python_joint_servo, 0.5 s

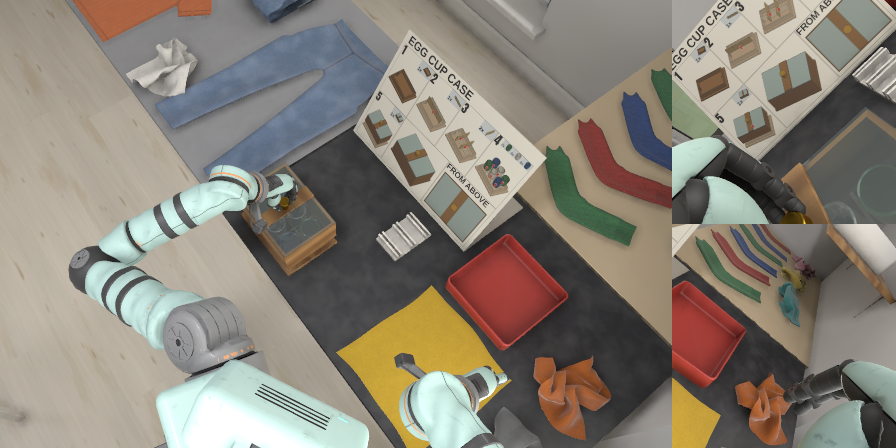R joints 139 43 -99 124 -121 85 -92, 405 9 278, 0 0 -100, 100 0 0, 81, tips 13 -10 103, 18 89 104, 3 90 105. L joints -38 50 52 133 84 -80 43, 279 519 140, 5 1 -100, -94 -32 -5, 15, tips 12 -23 104, 17 -49 106, 3 -51 105. Torso joints 199. Base. Camera 150 -54 1228, 17 40 -90, 92 -40 0
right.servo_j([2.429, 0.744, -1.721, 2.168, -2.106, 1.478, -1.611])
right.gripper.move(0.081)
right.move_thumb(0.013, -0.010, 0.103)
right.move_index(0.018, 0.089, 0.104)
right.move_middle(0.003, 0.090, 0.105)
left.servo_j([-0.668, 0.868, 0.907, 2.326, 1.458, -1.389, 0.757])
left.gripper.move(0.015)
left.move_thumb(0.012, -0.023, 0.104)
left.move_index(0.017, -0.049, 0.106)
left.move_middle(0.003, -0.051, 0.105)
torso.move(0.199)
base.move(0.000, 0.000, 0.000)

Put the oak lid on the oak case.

left.servo_j([-0.659, 0.850, 0.879, 2.320, 1.428, -1.374, 0.741])
left.gripper.move(0.000)
left.move_thumb(0.016, -0.054, 0.090)
left.move_index(0.017, -0.027, 0.095)
left.move_middle(0.004, -0.038, 0.098)
